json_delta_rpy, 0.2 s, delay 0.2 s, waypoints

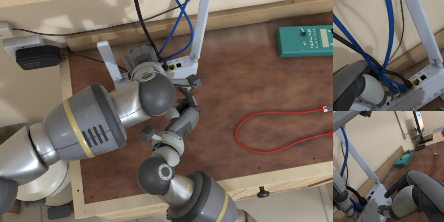R 653 -182 89, 91 14 -39, 15 -99 0, 8, tips 13 24 105, 13 54 106, 6 36 62, -8 34 55, -18 33 50. L 709 -139 111, 11 -7 -99, -98 -17 -10, 0, tips 9 -32 104, 14 -46 105, 5 -38 53, -8 -36 47, -18 -35 42. Camera 366 -114 916, 29 -5 -96, -17 -99 0

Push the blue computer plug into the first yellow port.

{"right": {"position": {"x": -0.3, "y": 0.0, "z": -1.4}, "rotation": {"roll": -0.1, "pitch": -0.1, "yaw": 0.1}, "grip": 0.09, "thumb": {"thumb_x": 0.7, "thumb_y": 0.5, "thumb_z": -0.2}, "index": {"index_x": 0.0, "index_y": -0.3, "index_z": -0.5}, "middle": {"middle_x": 0.0, "middle_y": 0.1, "middle_z": -0.5}, "ring": {"ring_x": 0.0, "ring_y": 0.0, "ring_z": -0.7}, "little": {"little_x": 0.2, "little_y": 0.0, "little_z": 0.1}}, "left": {"position": {"x": -0.4, "y": -1.2, "z": 0.0}, "rotation": {"roll": 0.0, "pitch": 0.1, "yaw": -0.1}, "thumb": {"thumb_x": 5.0, "thumb_y": -17.3, "thumb_z": -6.9}, "index": {"index_x": 2.4, "index_y": 18.9, "index_z": -8.5}, "middle": {"middle_x": 0.0, "middle_y": 0.0, "middle_z": -0.2}, "ring": {"ring_x": -0.1, "ring_y": -0.1, "ring_z": -0.1}, "little": {"little_x": 0.5, "little_y": 0.4, "little_z": 0.3}}}
